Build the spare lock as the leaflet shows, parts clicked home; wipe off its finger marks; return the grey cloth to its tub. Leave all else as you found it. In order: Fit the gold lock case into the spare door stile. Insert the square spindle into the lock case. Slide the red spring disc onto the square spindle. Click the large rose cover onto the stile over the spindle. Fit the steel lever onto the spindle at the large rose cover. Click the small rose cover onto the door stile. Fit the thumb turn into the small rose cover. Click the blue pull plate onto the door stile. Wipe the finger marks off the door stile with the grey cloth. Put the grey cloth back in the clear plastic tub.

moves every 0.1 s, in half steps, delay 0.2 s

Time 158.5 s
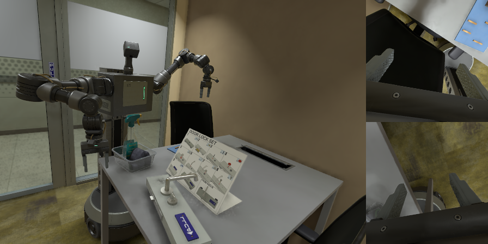C515 R413613449510599489414503450075e350527448 L548544638500600500442500418110e502465682

R567476594506484505500e614460501
R566474596506486505500e622448512
R564470595506488505500e621448523
R560468593505488507500
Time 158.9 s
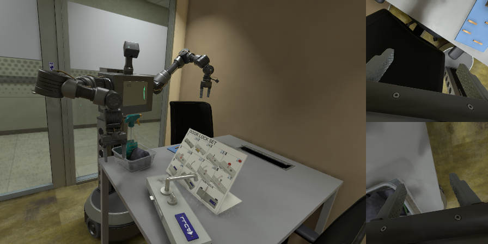C515 R427609469508600494420503440075e372520447 L548544638500600500442500418110e502465682

R559466592504486506500
R552468587504488506500
R544470576504490504500
R533478555503494504500
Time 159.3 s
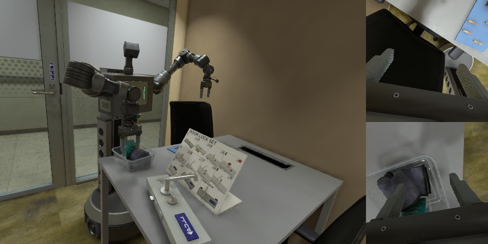C515 R440602488503600498426501433075e396511452 L548544638500600500442500418110e502465682

R520484535504496502500
R510492516502498501500
hold
hold
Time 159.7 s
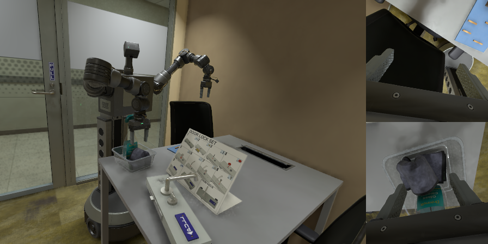C515 R447598500500600500429500429075e409507459 L548544638500600500442500418110e502465682

hold
R502514505
R504530511e519516503
R508552515e534532508
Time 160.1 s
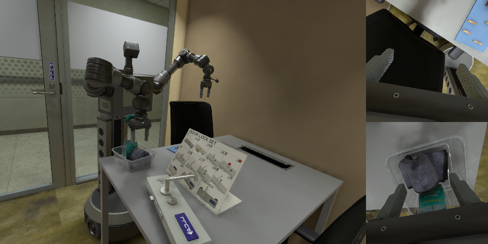C515 R448597501500600500430500429075e410506459 L548544638500600500442500418110e502465682

R512564517
R508566515
R504558509
R500552504
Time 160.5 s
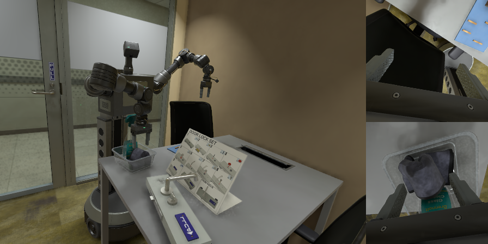C515 R449607504500600500430500429075e416512460 L548544638500600500442500418110e502465682

R499552502
R500552500
R502552501
R500544500
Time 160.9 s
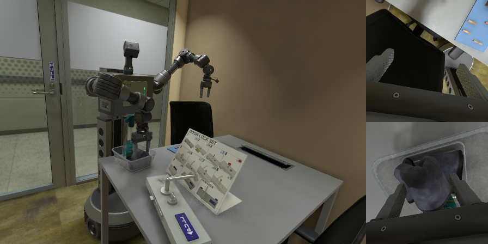C515 R450618505500600500430500429075e420522460 L548544638500600500442500418110e502465682

R500536500
R500520500
hold
hold
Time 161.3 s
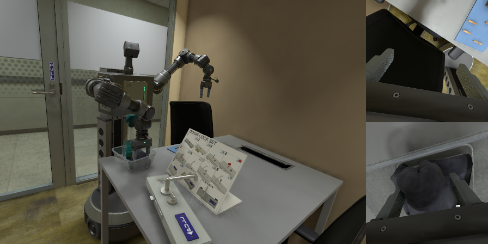C515 R450628505500600500430500429075e421530461 L548544638500600500442500418110e502465682

R500500500500500500460
R500500500500500500460
R500500500500500500460
R500500500500500500490
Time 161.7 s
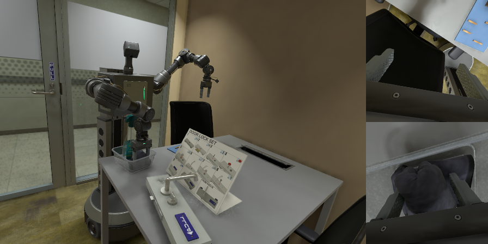C515 R450629505500600500430500429072e421531461 L548544638500600500442500418110e502465682

R500500500500500500490
R500500500500500500490
R498500499500500500490
R498500499500500500490
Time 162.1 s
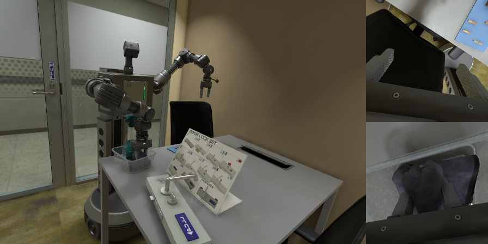C515 R450629505500600500430500429035e421531461 L548544638500600500442500418110e502465682

R500500500500500500490
R500500500500500500490
R500500500500500500490
R500500500500500500490
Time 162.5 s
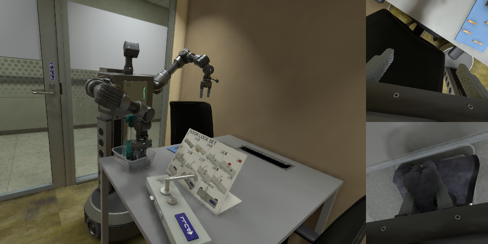C515 R450628505500600500430500429025e421531460 L548544638500600500442500418110e502465682

R500500500500500500490
R500500500500500500490e502494501
R500502500500500500490e502496501
Re502496501
hold
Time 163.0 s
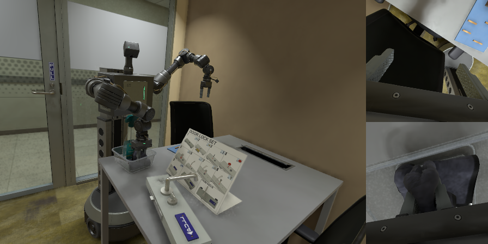C515 R450628505500600500430500429023e421530461 L548544638500600500442500418110e502465682

hold
hold
hold
R500486500
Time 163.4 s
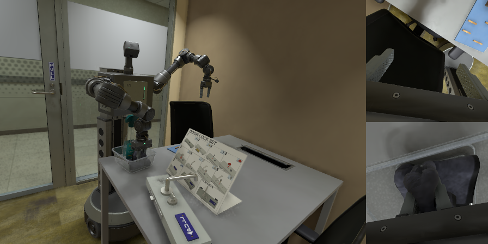C515 R450629505500600500430500429023e422530461 L548544638500600500442500418110e502465682

R501468498
R501444498
R500428500
R501418498
R501414498
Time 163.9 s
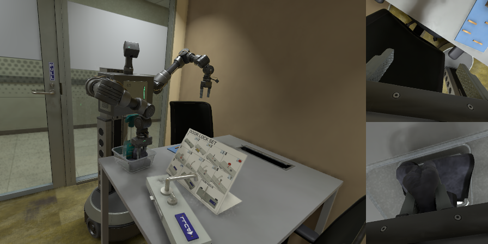C515 R450623505500600500430500429022e420525461 L548544638500600500442500418110e502465682

R504406497
R506402492e471418508
R518410473502502501500e467410512
R534424450500506500500e466426510
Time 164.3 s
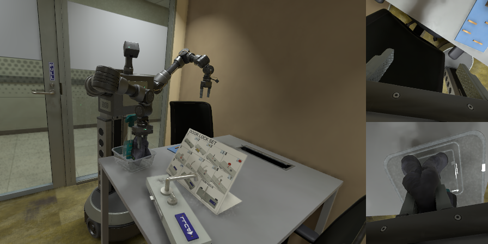C515 R451605505500600500430500429022e416512461 L548544638500600500442500418110e502465682

R549454426500512500500e477466502
R558482408500520500500e488500494
R561496397500522500500e500510496
R561502397500522500500e511512501
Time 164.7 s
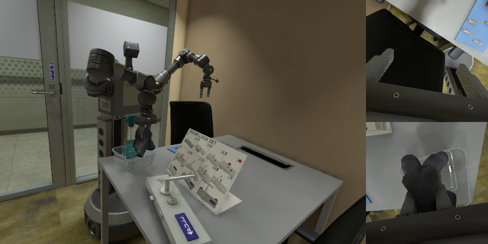C515 R457589496500600500427500432022e411498462 L548544639500600500442500418110e502465682

R559504400498524499500e520512505
R559506400498528499500
R559508400498528499500
R562510399498526499500
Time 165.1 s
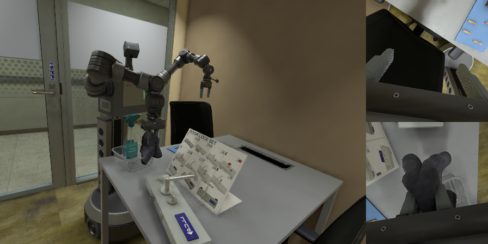C515 R469589475499600501417500444022e412500463 L548544638500600500442500418110e502465682

R556518407498520499500
R549530422498514499500
R532554451498508499500
R514572478
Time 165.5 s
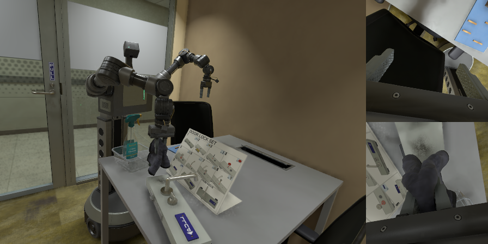C515 R481591454500600501409500458022e423505467 L548544638500600500442500418110e502465682

R503576495
R498566499
R499552502
R499542502
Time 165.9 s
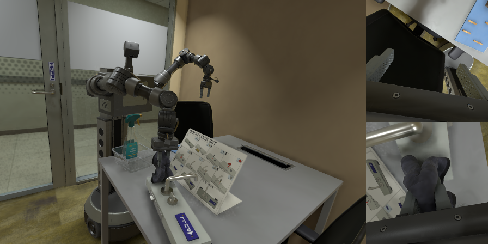C515 R486603448500600500408500461022e430516469 L548544638500600500442500418110e502465682

R502534501
R500530500
R500520500
hold
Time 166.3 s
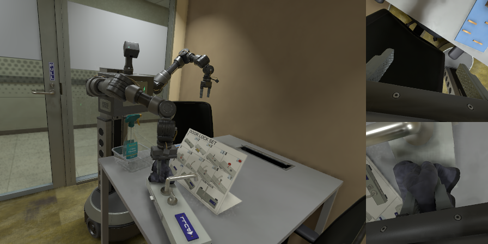C515 R485613448500600500408500461022e430522468 L548544638500600500442500418110e502465682

R500506500500502500500
hold
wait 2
R498508499500502500500
hold
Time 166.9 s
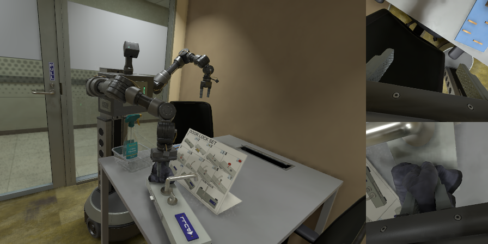C515 R486614448500600500408500461022e431523468 L548544638500600500442500418110e502465682

hold
hold
R513506505
R528506507
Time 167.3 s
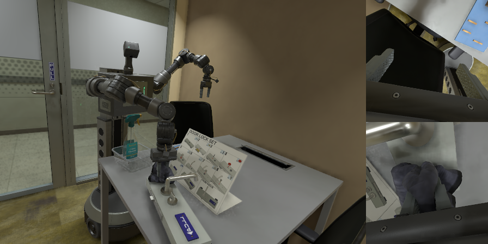C515 R486614448501600500408501461022e430523468 L548544639500600500442500418110e502465682

R538506510
R535506506
R510506498
R480506486
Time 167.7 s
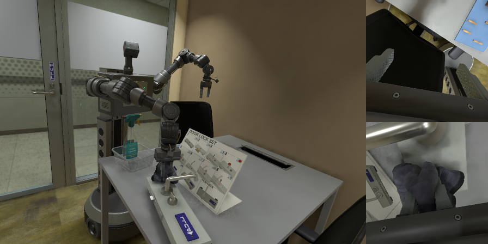C515 R491614449500600500408500461022e435524472 L548544638500600500442500418110e502465682

R454506475
R444506469
R447506471
R461506480
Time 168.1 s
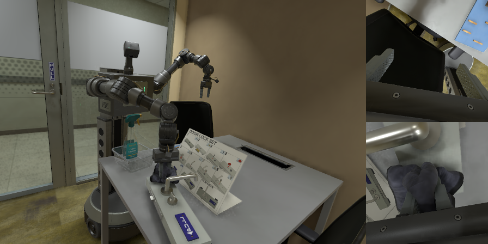C515 R486614446501600500408501461022e433524470 L548544639500600500442500418110e502465682

R488504496
R518504513
R540506527
R552506535
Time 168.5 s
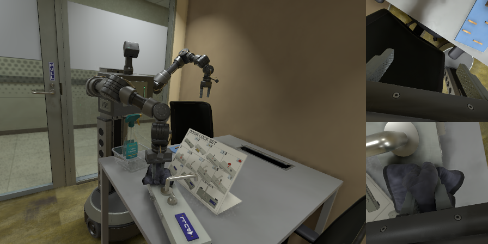C515 R481614443501600500408501461022e426523465 L548544638500600500442500418110e502465682

R550504534
R538504526
R512506513
R487506498
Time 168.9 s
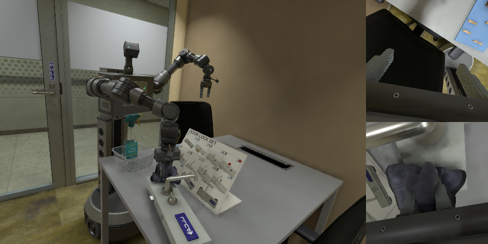C515 R490614450500600500408500461022e435525472 L548544638500600500442500418110e502465682

R467504490
R455504486
R456504485
R468504488
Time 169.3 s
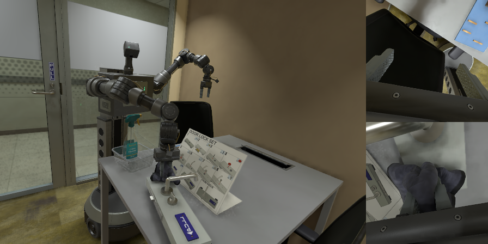C515 R488615449501600500408500461022e433524470 L548544638500600500442500418110e502465682

R480504495
hold
hold
hold
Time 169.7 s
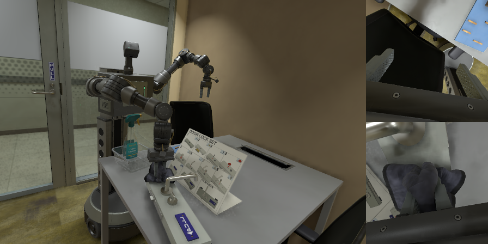C515 R482614448501600500408501461022e427523465 L548544638500600500442500418110e502465682

R498490499
R501474498
R507444499
R512420504
R504400518
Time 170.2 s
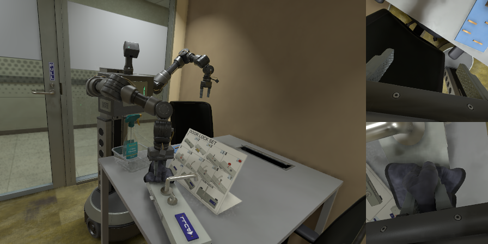C515 R482612447500600500408500461022e426521465 L548544638500600500442500418110e502465682

R492402534502500501500
R466432559504492502500e461440489
R443466581504484504500e444452478
R430488595504480504500e441456479
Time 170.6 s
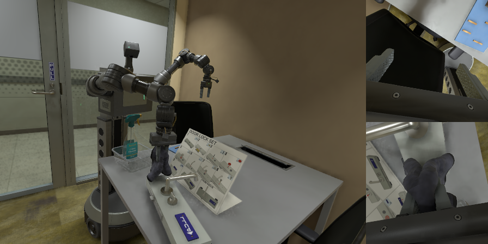C515 R483594451500600500408500461022e425510467 L548544638500600500442500418110e502465682

R430494599506478505500e450468484
R429498601508476506500e458480486
R432498600509476505500e466490487
R432502600509474505500e474494489
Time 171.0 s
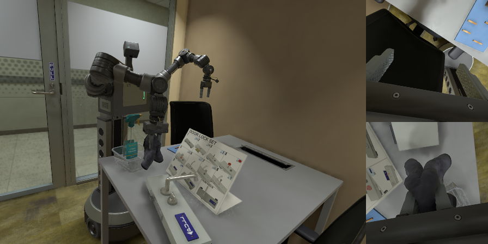C515 R470589469497600502414499450022e414501463 L548544638500600500442500418110e502465682

R432504598509474505500e483496494
R439504590509476505500e492496498
R447502578507482504500
R461502559505488503500
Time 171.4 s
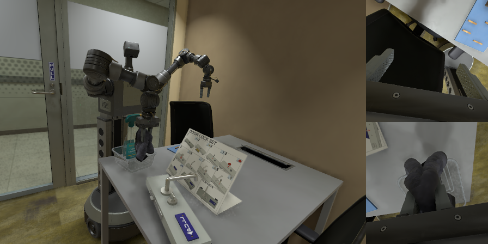C515 R456589489494600506423499436022e408499461 L548544638500600500442500418110e502465682

R474502538
R487502521
hold
hold
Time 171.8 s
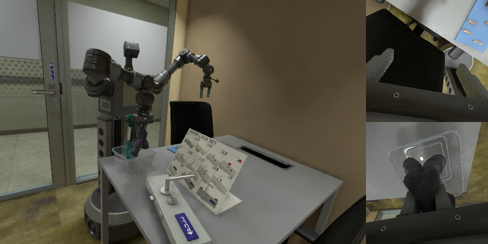C515 R448590501492599508429500430022e408498461 L548544638500600500442500418110e502465682

R500500500500496500500
hold
hold
hold
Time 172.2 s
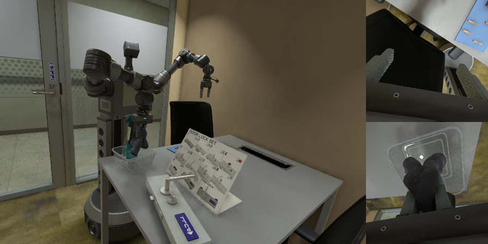C515 R447590502491599509429500429022e408498461 L548544638500600500442500418110e502465682

hold
hold
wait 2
R500512500
R501528503
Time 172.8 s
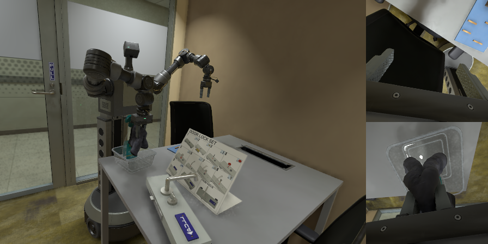C515 R447590502491599508430500429022e408498461 L548544638500600500442500418110e502465682

R501548503
R503562504501498498500
R501568503
R499568502
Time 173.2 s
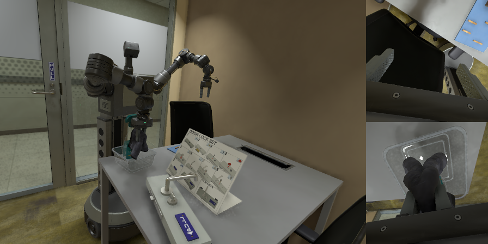C515 R448597503491599509430500429022e410502460 L548544638500600500442500418110e502465682

R499568502e521544499
R499568502
R499568502
R499564502
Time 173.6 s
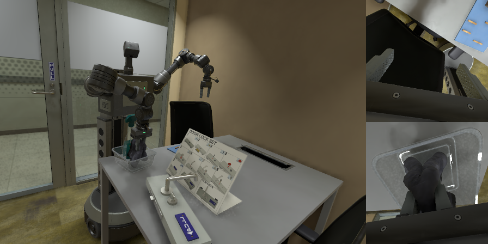C515 R448611503491599509430500429022e414513459 L548544638500600500442500418110e502465682

R500554500
R500538500
R500520500
hold
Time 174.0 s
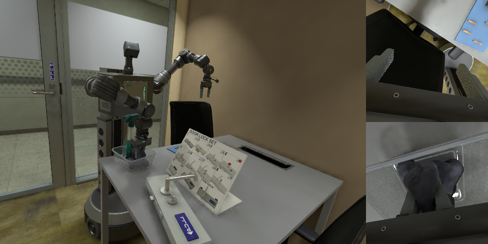C515 R448624503491599509430500429022e417523459 L548544638500600500442500418110e502465682

hold
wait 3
R500498500500500500540
R500498500500500500540
R500500500500500500540
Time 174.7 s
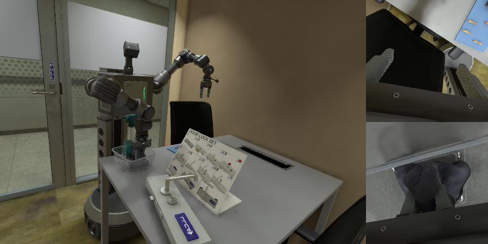C515 R448625503492599509430500429022e418525459 L548544638500600500442500418110e502465682

R500500500500498500533
hold
hold
hold
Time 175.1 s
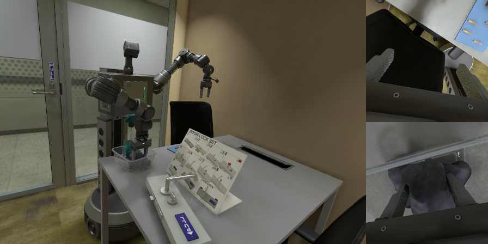C515 R448625503492599509430500429070e418525459 L548544638500600500442500418110e502465682

hold
R500492500
R500478500
R501458498
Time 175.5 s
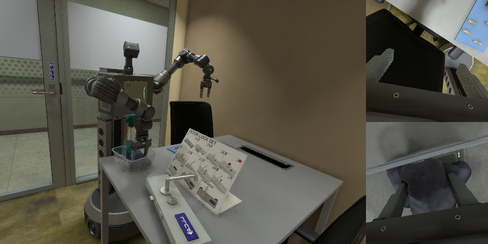C515 R448625503492599509430500429070e418525459 L548544638500600500442500418110e502465682

R501438498
R499426497e485440504
R500420496
R493426483
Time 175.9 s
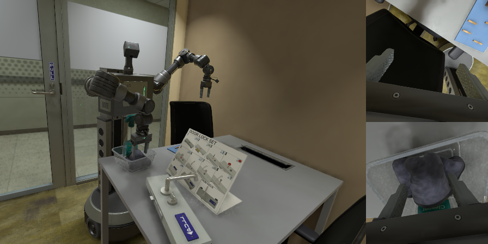C515 R448615503492599509430500429070e416519459 L548544638500600500442500418110e502465682

R479438462
R460456437
R446478417
R440492407e402500468
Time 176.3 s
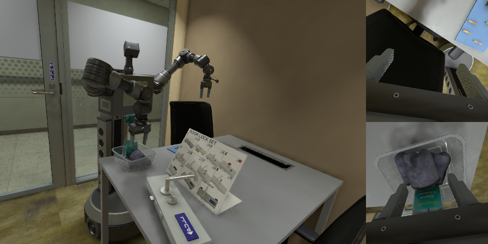C515 R445601498492599509430500429070e409507458 L548544639500600500442500418110e502465682

R443498413e412498478
R455496430e431500485
R468496452
R482498473
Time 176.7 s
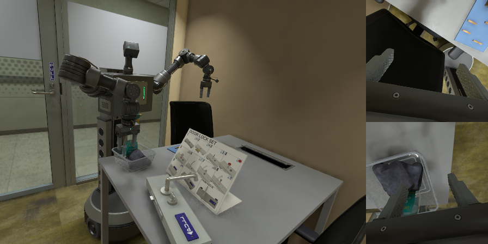C515 R433599480492599509430501429070e389506452 L548544638500600500442500418110e502465682

R493500487
hold
hold
hold
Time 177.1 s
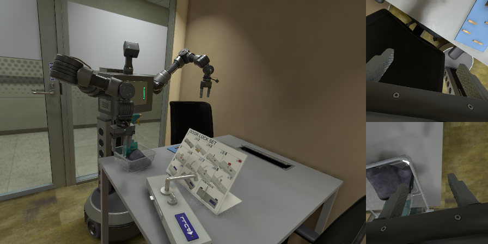C515 R430599475492599509430501429070e382507450 L548544638500600500442500418110e502465682

hold
hold
hold
hold
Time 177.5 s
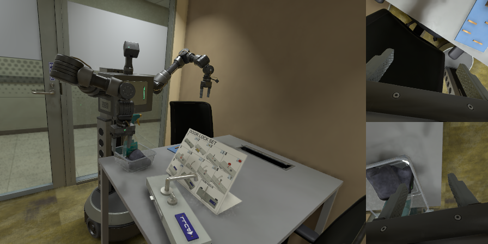C515 R430599475492599509430500429070e382507450 L548544638500600500442500418110e502465682

hold
hold
hold
hold
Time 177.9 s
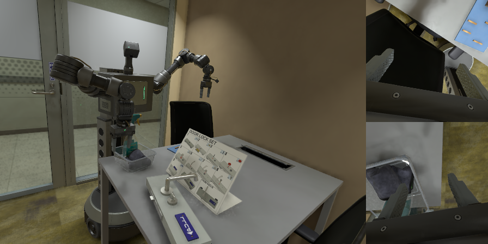C515 R430599475492599509430500429070e382507450 L548544638500600500442500418110e502465682

done
